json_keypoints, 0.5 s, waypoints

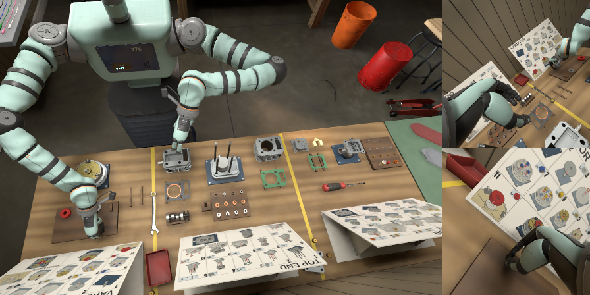R 612 -188 27, 6 -1 -100, 99 -14 6, 4, tips 13 26 104, 13 50 105, 5 36 61. L 407 135 279, -5 -26 -97, -98 17 0, 30, tips 13 -18 105, 18 -61 105, 4 -60 105. Base. Camera 775 202 965, -43 10 -89, 14 99 5
{"right": {"points": [605.4, -187.0, 146.7, 600.2, -186.5, 26.1, 624.3, -190.0, 27.6], "thumb": [12.8, 25.9, 104.1], "index": [13.3, 49.6, 104.9], "middle": [5.1, 36.5, 61.1]}, "left": {"points": [412.3, 166.0, 394.8, 382.0, 139.5, 279.0, 431.1, 130.8, 278.9], "thumb": [13.3, -18.2, 104.8], "index": [17.7, -60.8, 105.2], "middle": [3.5, -60.4, 105.1]}, "base": [0.0, 0.0, 0.000]}

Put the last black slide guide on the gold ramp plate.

{"right": {"points": [570.1, -191.0, 172.3, 566.3, -191.4, 52.0, 586.0, -188.2, 53.0], "thumb": [14.7, 42.5, 98.4], "index": [16.1, 35.1, 99.5], "middle": [5.2, 36.5, 55.3]}, "left": {"points": [412.3, 165.9, 394.8, 382.2, 139.7, 278.9, 431.4, 131.1, 278.8], "thumb": [13.1, -18.2, 104.9], "index": [17.7, -60.4, 105.3], "middle": [3.5, -61.1, 105.3]}, "base": [0.0, -0.5, 0.000]}
